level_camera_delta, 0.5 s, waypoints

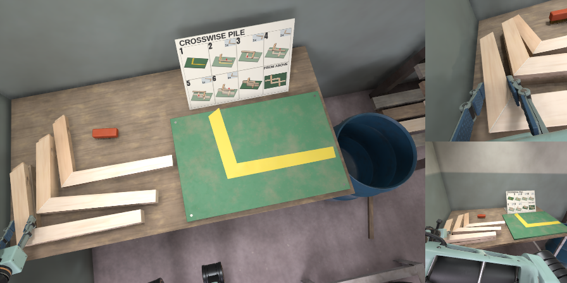R -677 1003 -2, -23 65 73, 96 2 28, 52. Base. Camera 1061, -2 96 28, 100 2 0

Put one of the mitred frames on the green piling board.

R500479499501500497490
